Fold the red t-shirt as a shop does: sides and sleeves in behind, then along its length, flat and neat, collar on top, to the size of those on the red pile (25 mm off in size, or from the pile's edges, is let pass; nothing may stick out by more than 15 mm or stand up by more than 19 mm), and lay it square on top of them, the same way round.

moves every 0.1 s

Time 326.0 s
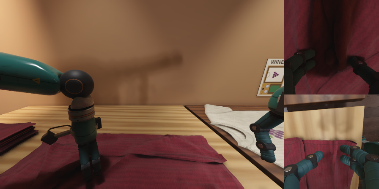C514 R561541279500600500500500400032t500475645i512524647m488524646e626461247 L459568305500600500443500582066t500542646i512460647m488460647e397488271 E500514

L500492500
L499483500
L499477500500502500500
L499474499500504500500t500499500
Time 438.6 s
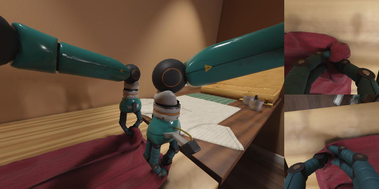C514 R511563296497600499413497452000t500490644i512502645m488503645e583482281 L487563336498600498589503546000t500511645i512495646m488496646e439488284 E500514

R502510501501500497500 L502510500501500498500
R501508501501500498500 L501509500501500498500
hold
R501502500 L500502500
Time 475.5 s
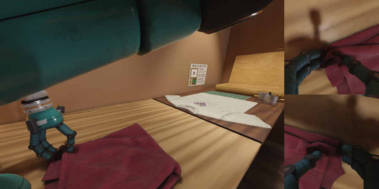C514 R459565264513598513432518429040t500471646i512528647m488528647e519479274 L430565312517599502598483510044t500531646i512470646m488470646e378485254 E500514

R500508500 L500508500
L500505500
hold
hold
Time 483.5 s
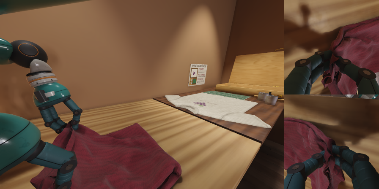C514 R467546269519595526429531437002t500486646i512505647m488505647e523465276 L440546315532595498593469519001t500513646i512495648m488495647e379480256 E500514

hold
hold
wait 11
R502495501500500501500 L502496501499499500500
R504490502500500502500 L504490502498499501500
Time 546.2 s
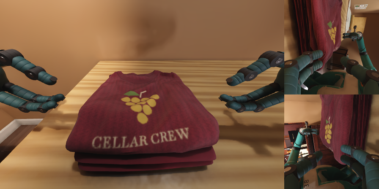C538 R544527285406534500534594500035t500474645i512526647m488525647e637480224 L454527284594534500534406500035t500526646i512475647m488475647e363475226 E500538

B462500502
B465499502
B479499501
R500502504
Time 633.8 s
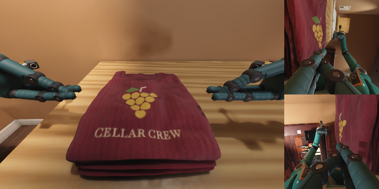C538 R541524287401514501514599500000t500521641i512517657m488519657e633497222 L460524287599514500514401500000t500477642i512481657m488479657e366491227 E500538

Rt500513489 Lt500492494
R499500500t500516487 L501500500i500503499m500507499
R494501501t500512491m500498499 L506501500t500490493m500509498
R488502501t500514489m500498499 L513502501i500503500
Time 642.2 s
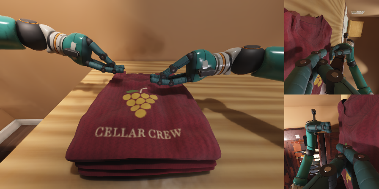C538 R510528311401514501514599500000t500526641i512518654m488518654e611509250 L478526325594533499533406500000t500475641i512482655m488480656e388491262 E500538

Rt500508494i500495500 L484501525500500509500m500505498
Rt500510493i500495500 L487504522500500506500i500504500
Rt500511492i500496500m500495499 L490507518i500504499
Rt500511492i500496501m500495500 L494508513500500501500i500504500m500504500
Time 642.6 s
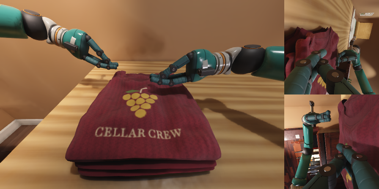C538 R510528311401514501514599500000t500526641i512518655m488517654e611509251 L472528335591542499542409500000t500474641i512482655m488481655e393488267 E500538

Rt500508494i500496500 L497506507i500504500
Rm500495500
Rt500508495i500496499m500495500 Lt500493494i500503500m500504501
Ri500496498m500495500 L500500500i500503499
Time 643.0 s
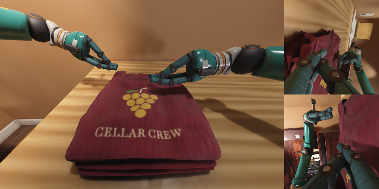C538 R510528311401514501514599500000t500525641i512519656m488518655e611509251 L471529336591542499542409500000t500475641i512481656m488480656e394488268 E500538

Ri500497498m500495500 Lt500492494m500504501
Rt500508495i500497498 L500502500t500491493m500504500
Rt500507494i500497499 L500505500i500503500m500504500
Rt500506495m500494499 L500508500m500505499
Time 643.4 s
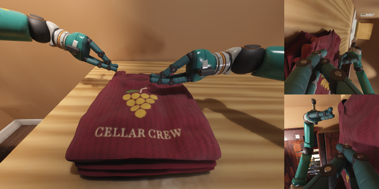C538 R510528311401514501514599500000t500525641i512517654m488519656e611509251 L471530336591542499542409500000t500476641i512482655m488478658e395489268 E500538

Rt500507495i500497500m500490497 L500509500i500503501
Rt500508493i500497501m500494498 L500510500t500491494i500503501m500506498
Rt500509494m500495498 L500511500t500490493i500503501m500507498
Ri500497501m500496498 L500511500t500490494i500502500m500507498
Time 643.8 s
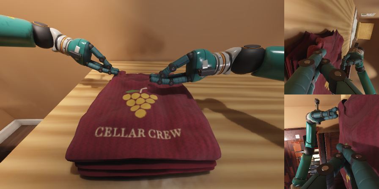C538 R510528311401514501514599500000t500525641i512518656m488517655e611509251 L471534336591542499542409500000t500476642i512480657m488480656e396491268 E500538

Rt500509493m500496499 L500510500t500489492m500509498
Rt500509494i500497500 L501508500m500511498
Rt500508494m500496500 L500506500t500490493i500505499m500508499
Rt500509494 L500504500t500488492
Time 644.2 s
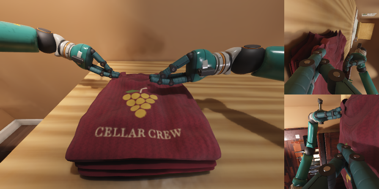C538 R510528311401514501514599500000t500525641i512519657m488518655e611509251 L471538336591542499542409500000t500476642i512480657m488481656e397493268 E500538

Rt500507495i500497499m500495501 Lm500508499
Ri500497498 Li500505500m500511498
Rm500495500
Ri500496498m500493498 Lm500511498
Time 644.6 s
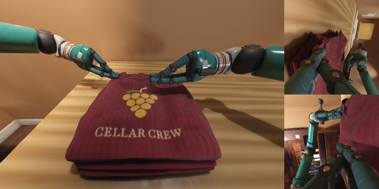C538 R510528311401514501514599500000t500524642i512518655m488519657e611509251 L471538336591542499542409500000t500476642i512479657m488481656e397494268 E500538

Rt500508494i500497500m500494498 L499500500i500505499
Rm500493497 L497500500t500488491
Rt500508494m500495498 L496500500
Ri500497501 L496500500t500487491i500507499m500511498
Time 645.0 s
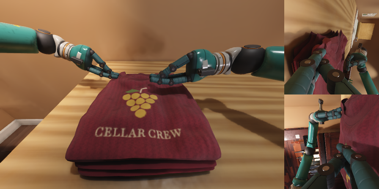C538 R510528311401514501514599500000t500525641i512518656m488517655e611509251 L470538336591542499542409500000t500476642i512480657m488481656e397493268 E500538

Rt500509493 L495501500i500506499
Rt500508494i500497500m500496500 L495501499
Rt500509494i500498499 L496501499
L496500499
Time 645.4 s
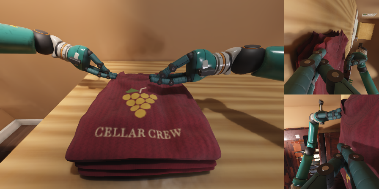C538 R510528311401514501514599500000t500524641i512519657m488518655e611509251 L469539336591542499542409500000t500475641i512481657m488481656e396494268 E500538

Rt500509493i500497499m500495500 L496497500
Rt500507494i500497499 L498490500
Rt500507495i500495498m500495499 L500484499
Rt500509494i500497499m500492497 L500482499
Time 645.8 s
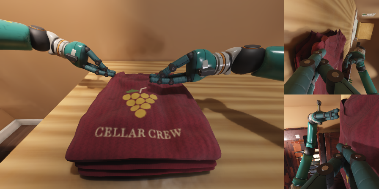C538 R510528311401514501514599500000t500524641i512518656m488518656e611509250 L468535336591542499542409500000t500475641i512480657m488481657e394492267 E500538

L499482499
Ri500497500m500496498 L499482499
Rt500507495 L500485500t500488492
Rt500506495i500497500 Li500505498m500511497
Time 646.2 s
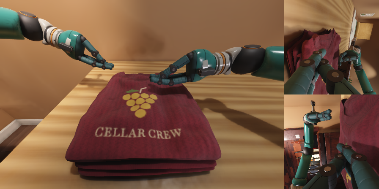C538 R510528311401514501514599500000t500525641i512519656m488517655e611509251 L467528336591542499542409500000t500475641i512480657m488481657e392488267 E500538

L500498500t500489492m500510497
Rt500507494i500497499m500496500 Lt500490493i500505497m500510496
Rt500509494 Li500507497m500508497
R500500501 L502500499500500499500i500505497m500507497
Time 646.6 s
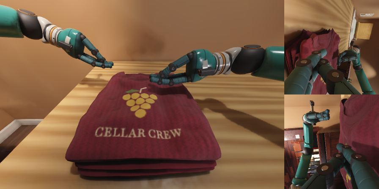C538 R510528311401514501514599500000t500525641i512518655m488518655e611509251 L467527336591542499542409500000t500475641i512482655m488482655e392488267 E500538

R500499504i500497500m500495500 L508500496500500497500i500505498m500507498
R500499507t500508495m500495500 L516499492500500495500i500505499m500507499
R500499509t500506495m500495499 L521498490500500492500e500508496
R500499510t500506496 L524499487500500491500t500491493i500505500
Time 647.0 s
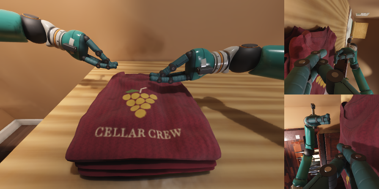C538 R510528314401514501514599500000t500525641i512519656m488518656e610509252 L473527333594535499535406500000t500474641i512482654m488481655e392490265 E500538

R500500512i500497499 L528500485500500490500i500505500m500507500
R500501513t500508494m500496498 L529502484500500489500t500491492i500505500
R500501512t500507495i500498498 L527503485500500490500t500490491i500505500
R500501511i500497498 L523504486500500492500t500489490i500505501
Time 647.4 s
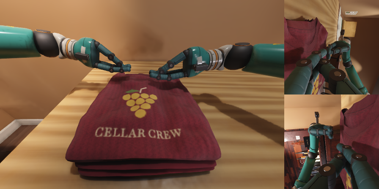C538 R510528319401514500514599500000t500525641i512518655m488518655e606509255 L486527326598521499521402500000t500475641i512482655m488481656e393499263 E500538

R500502509t500508495i500497499m500496499 L518505488500500493500t500489491i500504501m500511497
R500501506i500497500m500496500 L513504491500500495500i500504500m500507498
L506502496i500503499m500506499
Rt500505496 Lt500488490i500502499
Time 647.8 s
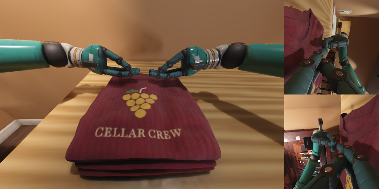C538 R510528322401514500514599500000t500526641i512519655m488518655e604509257 L492528322599514499514401500000t500476641i512481657m488482655e395504261 E500538

Rm500495499 Lt500489492i500502498m500505500
R500501500t500506496 Li500503498
R500503500t500508494i500497500 L500504500t500489492i500504498
R500510500t500509494m500496500 L500510500t500491493m500509498
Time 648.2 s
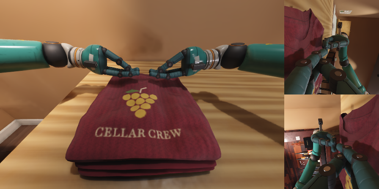C538 R510529322401514501514599500000t500525641i512518655m488518655e604509257 L492529322599514499514401500000t500475641i512482655m488480657e395504261 E500538

R500516500t500507495i500497501 L500516500t500490493i500503500m500508497
R500518500i500497500 L500518500t500491494m500508497
R500516500m500495499 L500516500m500505498
R501513500i500497499 L500513500i500503501m500505499
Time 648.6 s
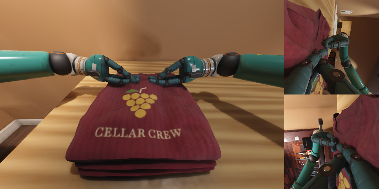C538 R510536322401514500514599500000t500525641i512519656m488518656e601512257 L492536322599514499514401500000t500475641i512481655m488482655e398508260 E500538

R500510500t500509494i500497499m500495499 L500510500t500492494i500504500m500506500
R500510499t500510493i500496499m500494499 L500509500t500491494i500505500
R500509499i500494500m500493499 L500508500t500490493m500508500
Ri500493500m500492499 L500505500t500488492i500506500m500510499
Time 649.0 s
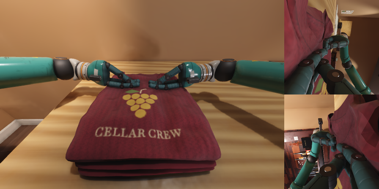C538 R510540322401514501514599500000t500525641i512518656m488518655e600514256 L492540322599514499514401500000t500475641i512481656m488481656e400510260 E500538

R500498501t500510493i500491499m500490499 L500499500t500490492i500508499m500515497
R500490501t500511492i500491499m500489499 L500490501t500489492i500509499m500515498
R500482502i500490499m500488499 L500482501i500510499m500515497
R500479502t500512491m500487498 L500479501t500486490i500507499m500511498
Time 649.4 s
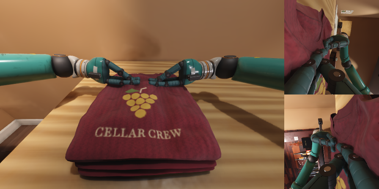C538 R510536322401514501514599500000t500524642i512519657m488518657e601512257 L492536322599514499514401500000t500477642i512481657m488482657e398508260 E500538

R500481504i500494499m500491498 L500481504i500506499m500509498
R500488512t500515489m500495499 L500488512t500487490i500509498
R500493519t500514490i500495499m500492498 L500493519t500488491i500509498m500508498
R500496520i500491498m500492498 L500496521t500488492i500509497
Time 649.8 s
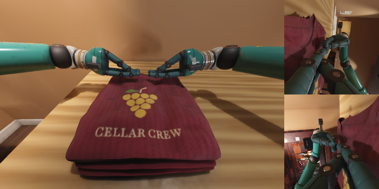C538 R510531327401514500514599500000t500524642i512519657m488519657e600509260 L492531327599514499514401500000t500476642i512481657m488482657e400505264 E500538

R500498517t500512492i500491497m500492497 L500499517t500487490m500508497
R500507510t500511492m500492497 L500506510t500488491i500508497
R500514504i500491496m500490496 L501513504t500490492i500507497m500507497
R500516502t500510493i500494497m500494497 L501516502t500489492
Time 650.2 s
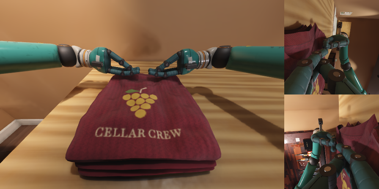C538 R510533332401514500514599500000t500525641i512517655m488517655e595509263 L492533332599514499514401500000t500475641i512483655m488482655e405505267 E500538

R500514501t500509493 L500515501i500506497m500506497
R500512500t500509492 L500512500m500506498
R500510500t500510493i500493499m500494499 L500510500i500506498m500507499
R500509500t500512491i500493500m500493500 L500509500i500507499
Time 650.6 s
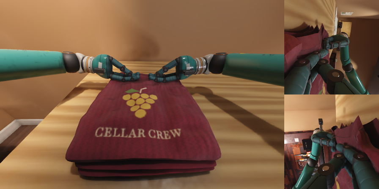C538 R510538332401514501514599500000t500526641i512517654m488517654e592511264 L492538332599514499514401500000t500474640i512483654m488482654e408508267 E500538

R500508500t500513491 L500508500i500507500m500508500
R500505499t500511492i500492500m500491500 L500505500i500509500m500510500
R500499500i500490499m500490499 L500499500t500489492i500510500m500511499e498497501
R501490501t500512492i500488499m500488499 L500490501i500511499m500512499e493493502
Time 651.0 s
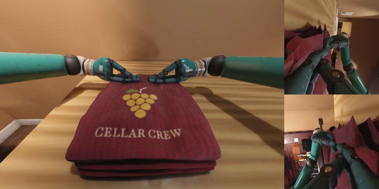C538 R510540332401514501514599500000t500525641i512518656m488518656e591512264 L492540332599514499514401500000t500475641i512483656m488482656e409508267 E500538

R500482501i500487498m500487498e509491502 L499482501i500512499m500516497e491491501
R500480501i500487498m500488499e509489502 L500479501i500513498m500512498e492491501
R500481505t500512491i500490499m500490499 L500480504i500510498m500509498e496490503
R500489510t500514490i500492499m500491499 L500489510i500509499m500509499
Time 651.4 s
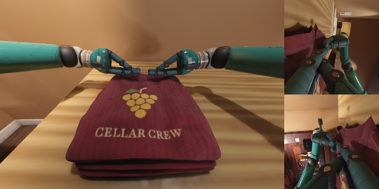C538 R510532333401514501514599500000t500524642i512518657m488519657e594508265 L492532333599514499514401500000t500476642i512482657m488482657e406504268 E500538

R500494516t500514490m500494499 L500495516i500508498m500508498
R500495518t500513491i500495498m500494498 L501496518t500488491i500508497
R500498515t500512491m500494498 L501499515t500488492m500509497
R500506508i500495498m500491497 L500506509t500489492i500508497m500509497
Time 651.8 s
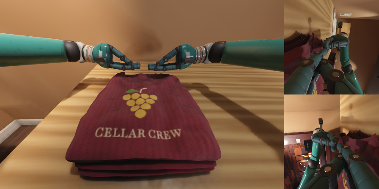C538 R510530340401514500514599500000t500525641i512519656m488519657e588505270 L492530340599514499514401499000t500475641i512483656m488482656e412502272 E500538

R500513504t500511492i500495498m500491497 L500513503t500490492i500506497m500511496
R500516502i500495497m500489496 L500515501t500491493m500507497
R500514501m500493497 L500515501i500506497m500506497
R500512500t500510492i500495497m500494497 L500513501t500488492i500506498m500506498
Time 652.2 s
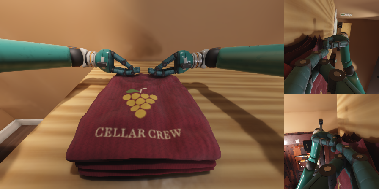C538 R510536341401514500514599500000t500526641i512517654m488517655e583506271 L492536341599514499514401500000t500474641i512483654m488483654e418504273 E500538

R500510500t500510493i500495498m500494498 L501510500t500489491i500506499m500507499
R500509500t500511492i500494499m500493499 L501509500t500488491i500506500m500507500
R500508500t500511492i500494500 L500508500t500490493i500507500
Rm500492500 Lt500489492m500509500
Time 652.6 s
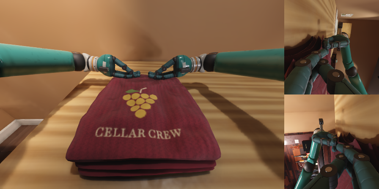C538 R510540341401514501514599500000t500527640i512518654m488518655e580507271 L492540341599514499514401500000t500474641i512483655m488482655e421505273 E500538

R500498500i500493500m500490500 L500498500t500489492i500508500m500510499
R500490500i500493500m500489499 L500490500m500511499
R500484500t500512491m500488499 L499484500m500511499
R500481500i500493500m500487498 L499481500t500488491i500509499m500513498
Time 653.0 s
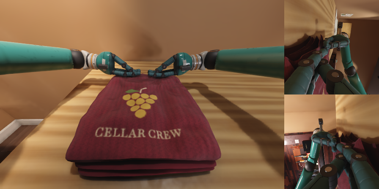C538 R510536341401514500514599500000t500526641i512518656m488519656e583506271 L492537341599514499514401499000t500475641i512482656m488481657e418504273 E500538

R500481500i500493500m500490499 L500481500i500511498m500510499
R500482501m500490499 L500481501
R500484501i500494499m500491498 L500484500t500488491i500509498m500509498
Rt500511492i500495498m500490497 L500492500m500508497
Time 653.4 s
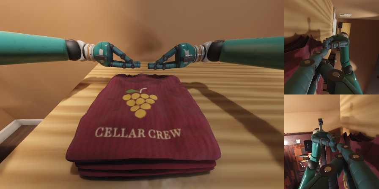C538 R510529341401514500514599500000t500525641i512519657m488520657e587504271 L492529341599514499514401500000t500476642i512483656m488481657e413501273 E500538

R500498500m500491497 Lt500488491i500509497m500506497
Rt500510493i500495497m500491496 L500500500i500509496m500508497
Ri500495497m500489495 Li500507497m500507497
R503498498t500509493m500493497 L497498499t500489492i500506497
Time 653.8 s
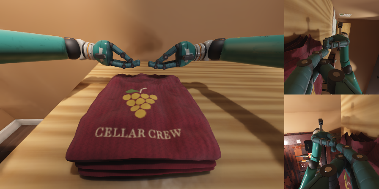C538 R510528341401514501514599500000t500526641i512518655m488517655e588504271 L492528341599514499514401500000t500474641i512484655m488483655e413501273 E500538

R508495496500500498500i500495498m500494497 L492495496500500502500m500506497
R515492494500500495500t500508494i500495498m500495498 L485492494500500505500t500490493i500505497
R520488491500500493500t500508494i500496498m500495497 L480489491500500507500t500492494m500506497
R524486489500500492500t500509493i500496497 L476487489500500508500t500493495m500505497
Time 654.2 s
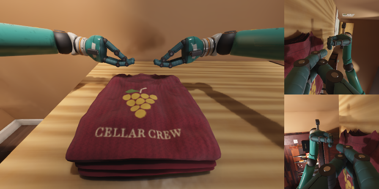C538 R516525339402521501521598500000t500527640i512517653m488517653e596501268 L486525339598521499521402500000t500473640i512483653m488482653e404497270 E500538

R528484488500500491500t500508494i500496498 L472484488500500509500t500494495i500504498
R529484487499500490500i500496499m500496498 L471483488500500510500i500504497m500505498e469472491
R526485488499500491500m500496498 L474484489500500509500m500505499e474472491
R523486490500499492500i500496500 L477487490500501508500t500493494i500504498e479478492
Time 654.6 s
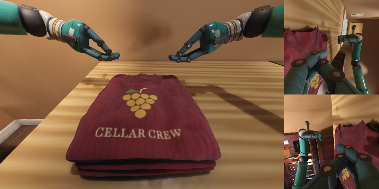C538 R528519333406534501534594499000t500528639i512518653m488517652e609492263 L474518334594534500534406500000t500473639i512484651m488483652e391487266 E500538

R519489492500499494500 L481490492500501507500t500492494i500503499m500505500e484483493
R513492494500500496500i500496499 L486493494500500505500t500493496i500503500m500505499
R506495497500500498500t500506495 L493495497500500502500t500494495m500505499
Rm500496500 Lt500494495i500503501
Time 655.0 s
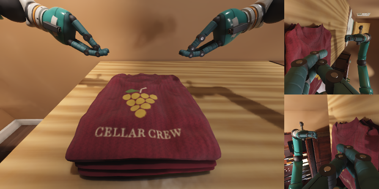C538 R534515331409541501541591500000t500528639i512518653m488517651e615487260 L468515331591541500541409500000t500472640i512483652m488482653e385481263 E500538

R500501500 Lt500496497
Lt500495496i500504500
Ri500497499m500496500 Lt500494496m500504499
Lt500493495
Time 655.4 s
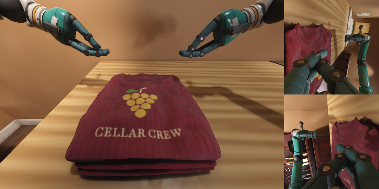C538 R534515331409541501541591500000t500527639i512518653m488517653e615487260 L468515331591541500541409500000t500473640i512483653m488483653e386481263 E500538

R500499495i500497500 L500499495i500503499m500504500
R501499487500500499500t500507495m500496499 L499498488500500501500t500495496
R502498480500500498500t500506495i500497501 L498498480500500502500m500504501
R502497475500500498500t500507494e517490484 L497497475500500502500i500503499m500504500
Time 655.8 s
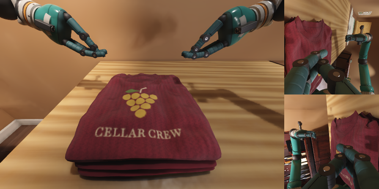C538 R534514324409542501542591500000t500527640i512518654m488517653e618486257 L467514325591542499542409500000t500473640i512484653m488482654e382480260 E500538

R502496472500500498500 L496497471500500502500t500493495
R503496469500500498500t500508495 L497497469500500502500t500494495
R503497470500500498500t500507495i500497499m500497498 L497498469500500502500t500493495i500503500m500505498
R502497472500499498500t500507495m500497499 L497496472500501502500
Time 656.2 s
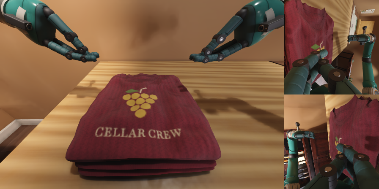C538 R535513311411545501545589499000t500527640i512518654m488517652e626481248 L466513311589545500545411500000t500473640i512484653m488483654e374475251 E500538

R501498477500499498500t500505496 L498497477500501502500t500494495i500503501m500504498
R501498482t500506496i500497499 L498498482t500493495
R501499489500500499500t500506495 L498499489500500501500
Ri500497499m500497500 Lt500494495i500504499
